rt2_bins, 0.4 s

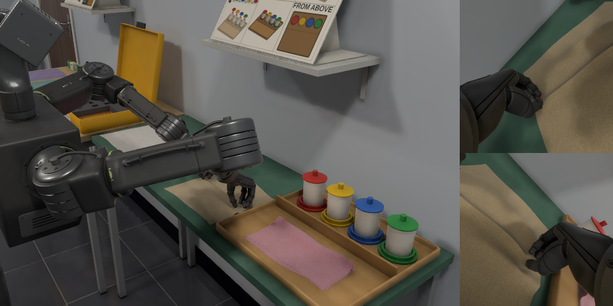R 548 -97 13, 0 0 -100, 100 0 0, 9, tips 13 24 104, 18 46 105, 3 46 105, -10 39 102, -23 40 92. L 551 97 12, 0 0 -100, -100 1 0, 0, tips 14 -39 101, 17 -57 105, 4 -43 104, -11 -47 102, -24 -48 92. Base. Camera -100 -950 645, 53 74 -41, 81 -59 0

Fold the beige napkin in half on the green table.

0 128 128 128 128 128 128 255 130 144 121 128 119 124 128 123 126 128 127 128 128 127 128 128 128 128 128 128 128 255 126 144 137 128 122 131 127 125 131 128 130 128 128 131 128 128 128 128
